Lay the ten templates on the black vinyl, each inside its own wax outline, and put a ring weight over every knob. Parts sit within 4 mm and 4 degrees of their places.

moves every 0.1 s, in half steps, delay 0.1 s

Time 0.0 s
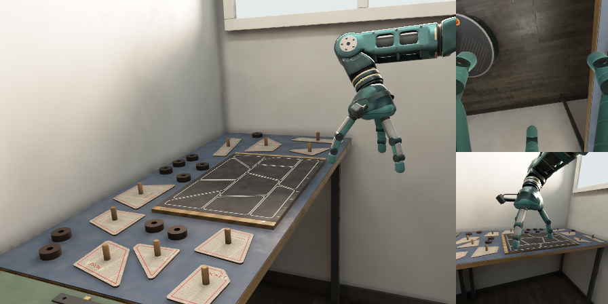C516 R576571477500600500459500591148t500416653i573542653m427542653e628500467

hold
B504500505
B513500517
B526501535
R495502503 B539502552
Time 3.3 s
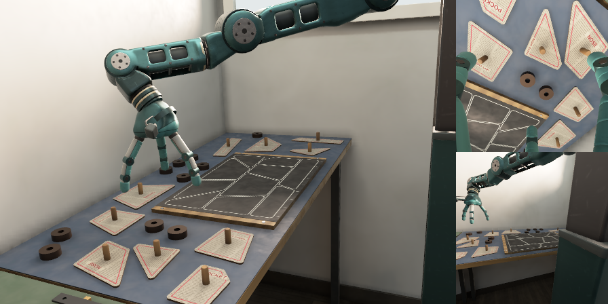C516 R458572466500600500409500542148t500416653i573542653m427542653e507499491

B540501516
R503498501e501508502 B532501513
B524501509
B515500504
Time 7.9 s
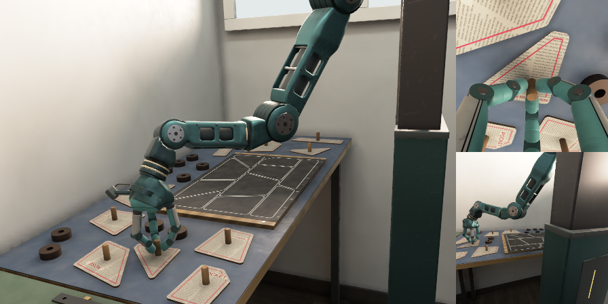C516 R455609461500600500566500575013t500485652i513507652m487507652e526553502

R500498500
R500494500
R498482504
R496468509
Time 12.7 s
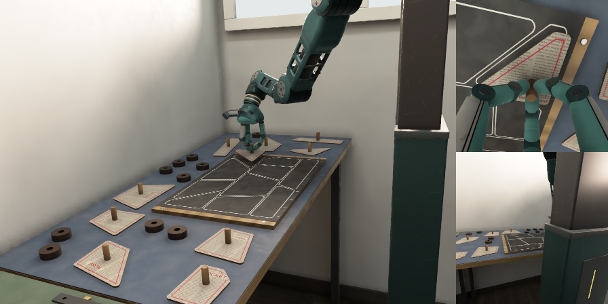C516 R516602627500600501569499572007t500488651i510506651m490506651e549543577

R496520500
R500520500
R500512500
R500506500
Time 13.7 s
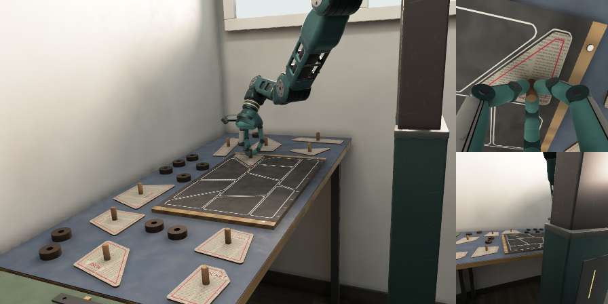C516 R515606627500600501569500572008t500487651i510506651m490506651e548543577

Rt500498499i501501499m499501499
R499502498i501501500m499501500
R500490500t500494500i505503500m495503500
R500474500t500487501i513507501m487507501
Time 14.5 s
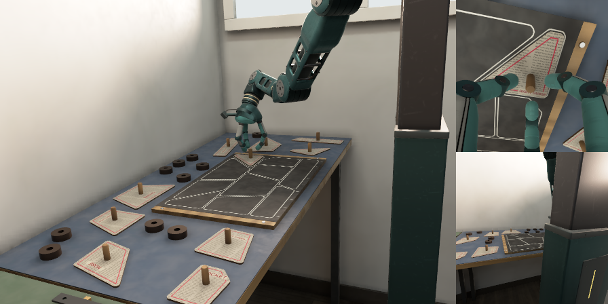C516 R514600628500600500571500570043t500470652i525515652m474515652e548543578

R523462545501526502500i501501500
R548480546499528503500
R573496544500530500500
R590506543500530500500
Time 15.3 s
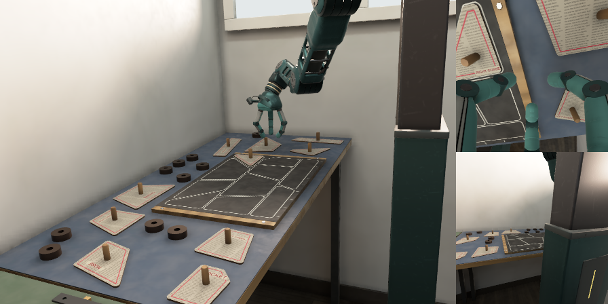C516 R535594643499600500592501540048t500468652i528516652m472516652e561538585

R608502518499532498500
R607504513500532500500
R596512506500530500500
R580522500499526498500
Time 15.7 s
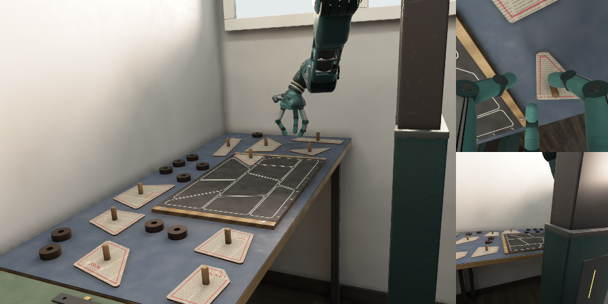C516 R560595648499600500599501516048t500468652i528516652m472516652e573538585

R554528497501518497500
R530526495501510497500
R511516495
R503504501500502500500
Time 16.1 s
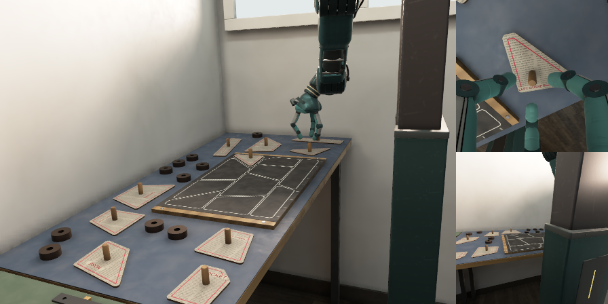C516 R573600647500600500600500502048t500468652i528516652m472516652e578540583

R501500502
hold
R500502500t500502500i498499500m502499500
R500512500t500508500i493496500m507496500
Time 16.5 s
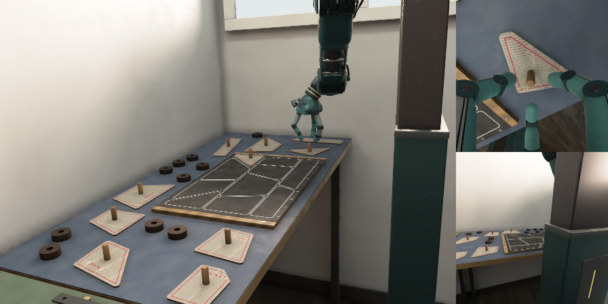C516 R573601647500600500600500501048t500468652i528516652m472516652e579540583

R502526499t500512500i490494500m510494500
R502536499t500512500i490494500m510494500
R503538501502500499500t500512500i490494500m510494500
R501528502t500510500i490494500m510494500
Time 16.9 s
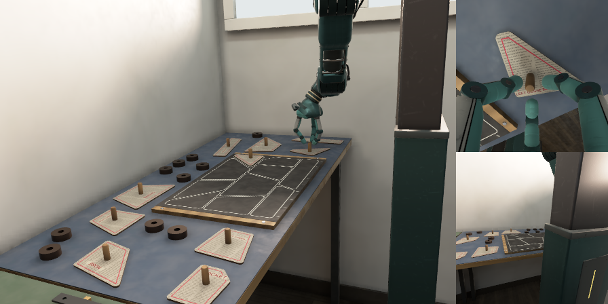C516 R574604647500600500600500501031t500477652i521512652m479512652e579539583

R500516500t500506497i492495496m508495496
R500506500t500515492i481489488m519489488
Rt500517490i479488485m521488485
R500498500
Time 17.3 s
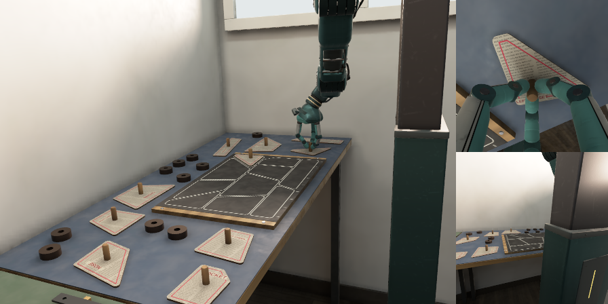C516 R574609648500600500600500501009t500488651i511506651m488507651e579538584

R500492500m521488486
R496480498
R489466497
R473442495500498500500
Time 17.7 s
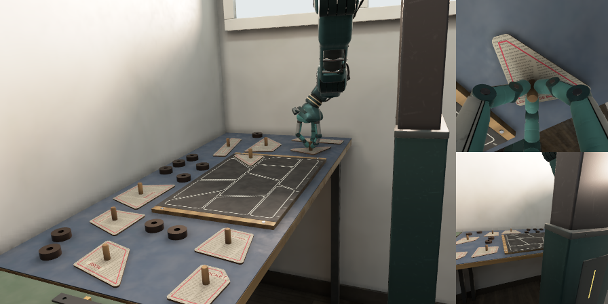C516 R574608648500600500600500501008t500489651i511506651m489507651e579539583

R457420492500496500500
R439418477500494500500t500517490i478487485m522487485
R426432464498494501500t500520488i476486482m525485482
R413456448498494501500t500522487i473484479m528484479
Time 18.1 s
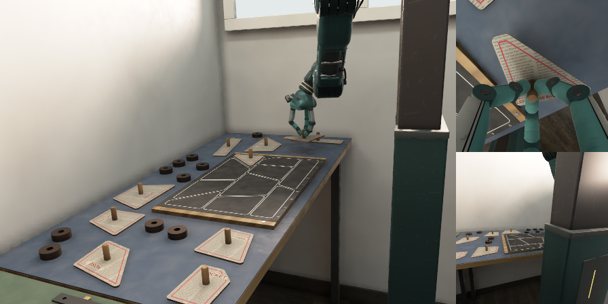C516 R566594646500600501600499503008t500489651i511506651m489507651e575543580

R407474438500492500500t500523485i472483477m529483477
R405490427500492500500
R408498425500494500500
R411502421497494499500
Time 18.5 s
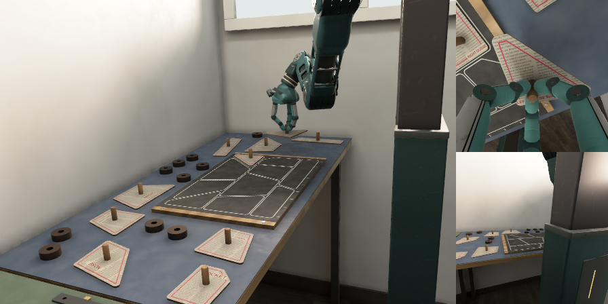C516 R547587633501600501600499508007t500489651i510506651m489506651e566550572

R414504419498492501500
R416504415498492501500
R420504413500492500500
R422502412499492498500
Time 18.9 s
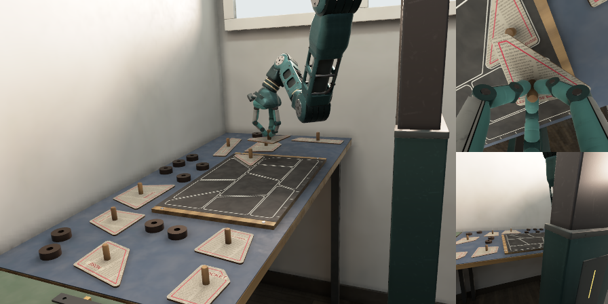C516 R529588617501600501599499513007t500489651i510506651m489506651e559557560

R422502410498492501500
R422502410498492501500
R424502408498492501500
R427500406498492501500
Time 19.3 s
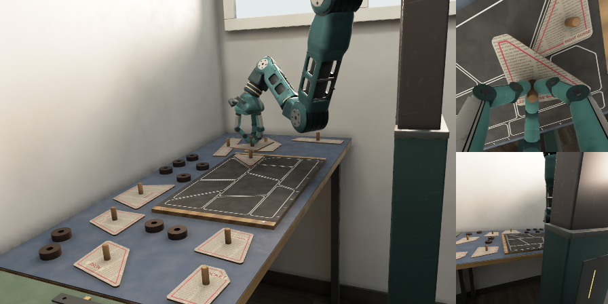C516 R513588598501600500598498519007t500489651i510506651m489506651e555561549

R429500405498492501500
R431500404498490501500
R431500404500490500500
R432500403499492503500
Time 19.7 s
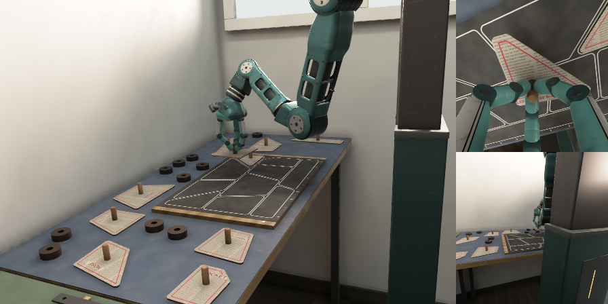C516 R498588579502600500597498525007t500489651i510506651m489506651e552563540

R433502400499492503500
R437506400499492503500
R439508399499492503500
R440516401498492501500
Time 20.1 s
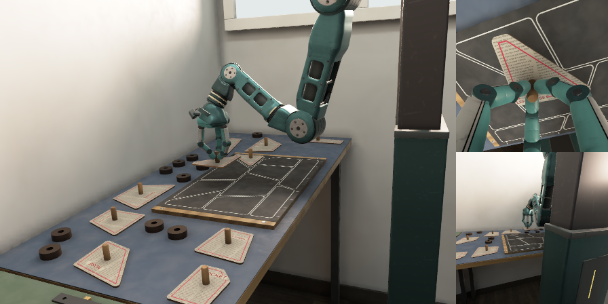C516 R485589559501600501595499531007t500489651i510506651m489506651e549564533

R443528401498492501500
R451544410498494501500
R462556425499494503500
R474552448
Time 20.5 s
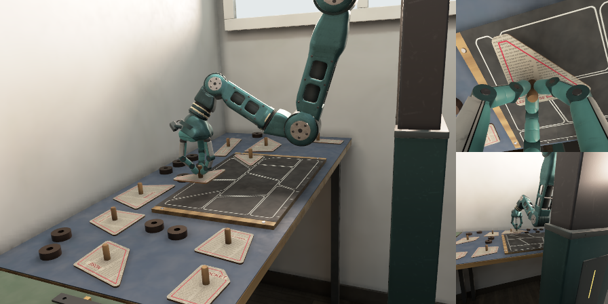C516 R473594539501600500593499536007t500489651i510506651m489506651e547564528

R486538471
R495520489
R498506497500500500500
R500500500
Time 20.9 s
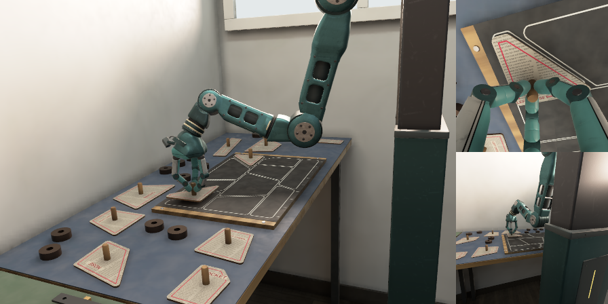C516 R469603531500600500593500537007t500489651i510506651m489506651e548564525

hold
hold
R499508498
R500518496500502500500
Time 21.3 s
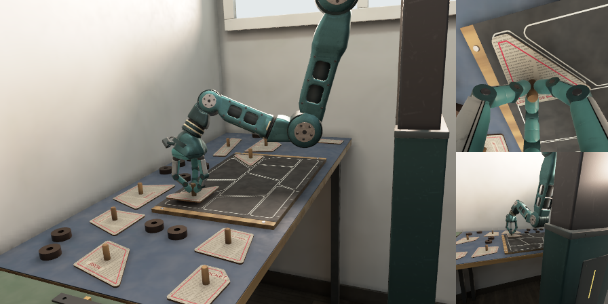C516 R469603531500600500593500537007t500489651i510506651m489506651e548564525

R500518496
R499512498
R500506500
hold
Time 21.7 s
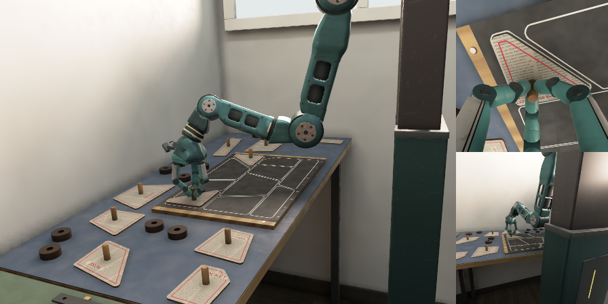C516 R469606530500600500593499536007t500489651i510506651m489506651e548564525

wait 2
R500502500t500512493i485491490m516490490
Rt500501500i499500500m501500500
R500502500t500499500i501500500m499500500
Rt500499500i501501500m499501500
Rt500498499i501501499m499501499
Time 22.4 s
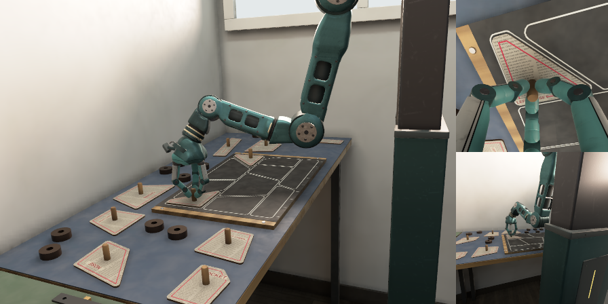C516 R469606530500600500593500536011t500487651i512507651m487507652e549564525

R500500500t500498499i502501499m498501499
R500490500t500489500i508505500m492505500
R500476500t500484501i514508501m487508501
R500458500t500485502i513507502m488507502
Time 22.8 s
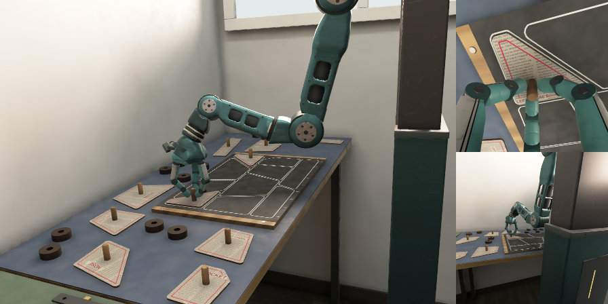C516 R469606530500600500593499536018t500483651i515509650m485509651e549564525

R500450500
R500464500
Rm498501500
Rt500499500
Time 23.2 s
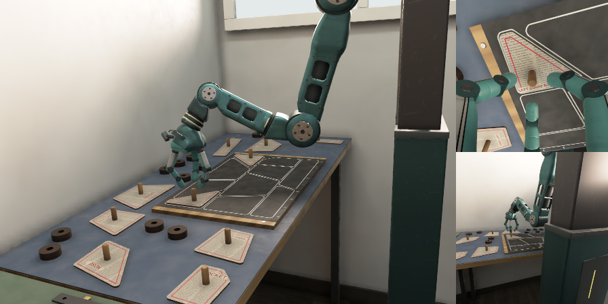C516 R469598530500600500593500537046t500469652i527516652m473515653e546564526

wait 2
R500492500e500492500
R500478500e500476500
R498460501e500460500
R500448500e498454501
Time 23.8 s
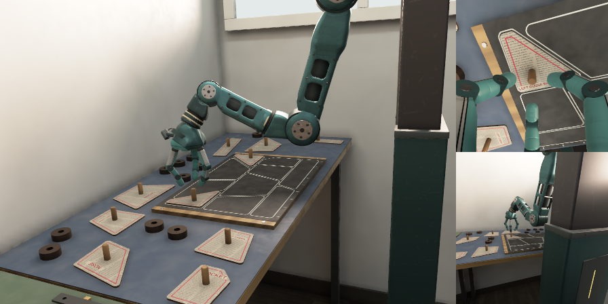C516 R469596530500600500593500536047t500468652i527516652m472516652e546562526

R500442500e496454500
R500450500e498456501
R500456500e500456500
R500458500e502456499
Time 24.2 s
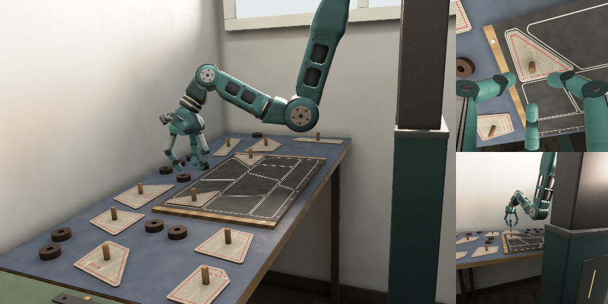C516 R469585530500600500593500536047t500468652i527516652m472516652e545552526

R500456500e500456500
R500458500e500456500
R500462500e503456501
R500474500e506462499
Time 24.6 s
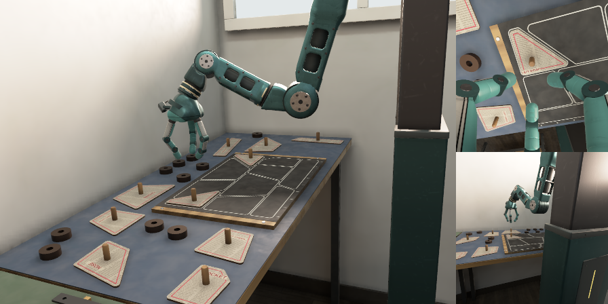C516 R469576530500600500593500536047t500468652i527516652m472516652e546543526

hold
hold
hold
hold
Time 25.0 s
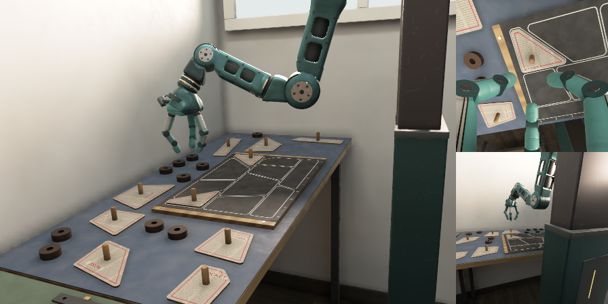C516 R469573530500600500593500536047t500468652i527516652m472516652e546538526

hold
R500502486500496500500
R501508464500490500500
R501518433500480500500
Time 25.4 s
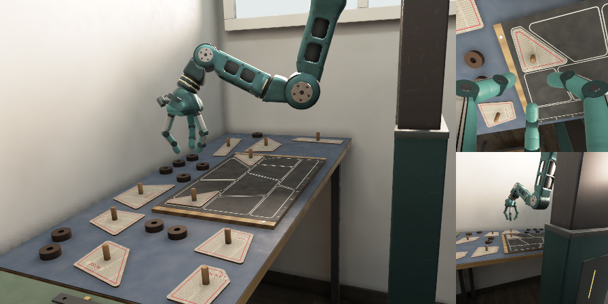C516 R469573529500600500592500538048t500468652i527516652m472516652e546538525

R501524407499472498500
R504528389499466498500
R503528385498466501500
R507528383498466501500
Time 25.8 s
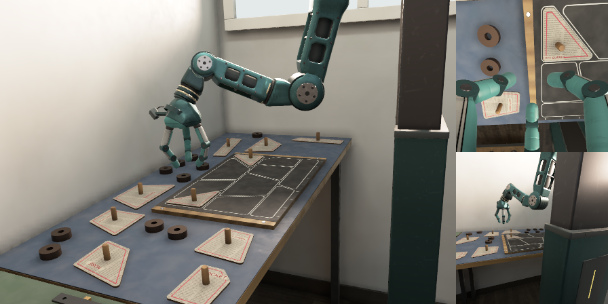C516 R470577512501600501585499553048t500468652i527516652m472516652e547539522

R510528383497466499500
R510526383497466499500
R511526385497466499500
R514526383498466501500
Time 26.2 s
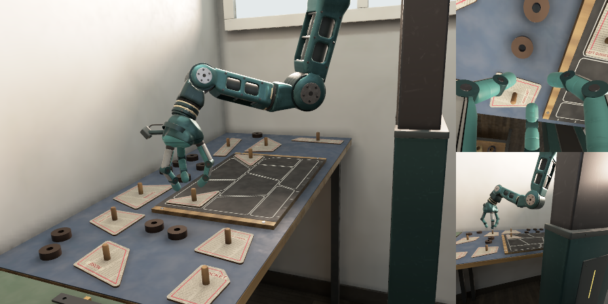C516 R472584485501600500567499574048t500468652i527516652m472516652e546538516

R514524383498466501500
R518524382498466501500
R518522382498466501500
R521524383497466499500
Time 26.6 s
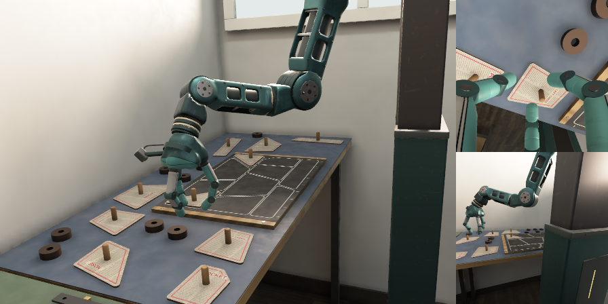C516 R475589461501600500547499588048t500468652i527516652m472516652e541536509

R523524386497468499500
R528530393498468501500
R528536405499470503500
R521534432498478501500
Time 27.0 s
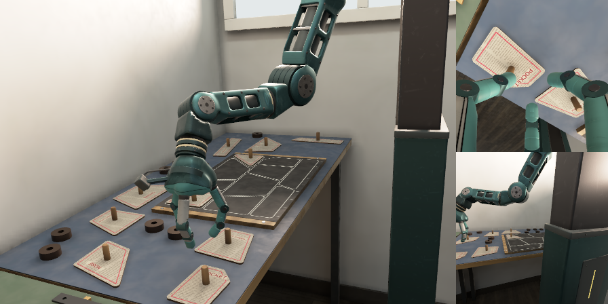C516 R480595438501600501525499597048t500468652i527516652m472516652e536531498

R516528462498488501500
R508516486498494501500
hold
R498500501
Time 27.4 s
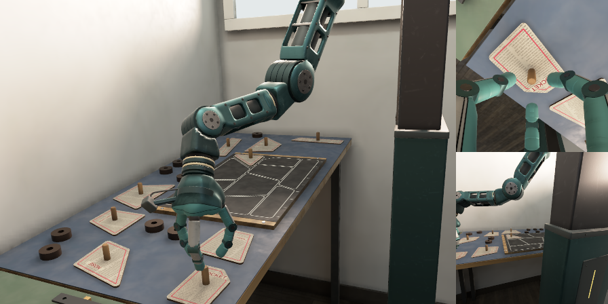C516 R483600431500600501517499599048t500468652i527516652m472516652e534528491

hold
R500502500t500503500i498499500m502499500
R498514501t500508500i493496500m507496500
R499528503t500512500i490494500m510494500
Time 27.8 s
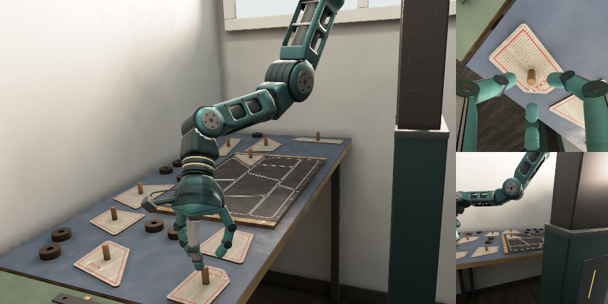C516 R483600431500600500517500599045t500469652i526515652m473516652e534528491

R499540503t500512500i490494500m510494500
R499542503t500512500i489494500m511494500
R498532501
R498516501t500507497i490494496m509495496
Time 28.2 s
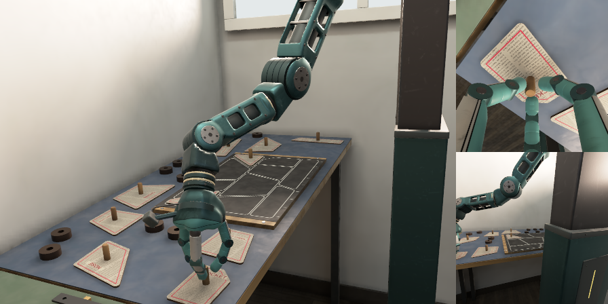C516 R482608431500600500517500599017t500484653i515508653m485509653e532526490

R500506500t500517491i479488487m521488487
Rt500521488i475485482m526485482
R500498500t500521488i475485481m526485481
R500494500t500518490i477487484m523487484
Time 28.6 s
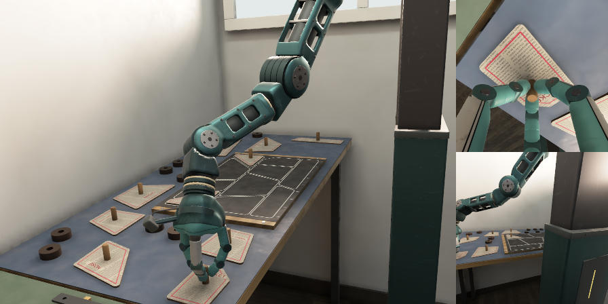C516 R482609431500600500517500599008t500488651i510506651m489507651e531526489

R497482502t500517491i479488485m522487485
R493468504499498498500
R484446512501492497500
R473428521501486494500
